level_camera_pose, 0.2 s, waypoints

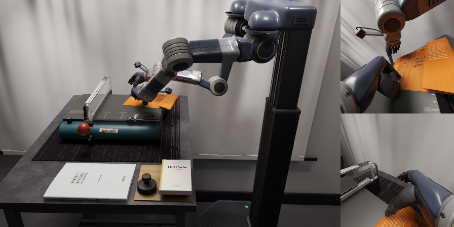R -212 570 1528, -60 80 6, -20 -23 95, 96, tips 17 -11 123, 21 106 124, 4 106 125, -13 107 122, -28 104 102. L -133 586 1360, -13 89 44, 25 46 -85, 0, tips 21 -44 81, 17 -51 125, 6 -43 75, -10 -40 66, -22 -39 60. Base. Camera 690, 0 43 90, 100 0 0
R447643632440580506480477595096t500500500i500500500m500500500r500500500l500500500 L467647590487589544525546415000t500500500i500500500m500500500r500500500l500500500 B500500500

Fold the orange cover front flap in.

R446642632440580508479474594096t498500499i500499500 L466648589487589543527545415000t501500500i500499500m500500501
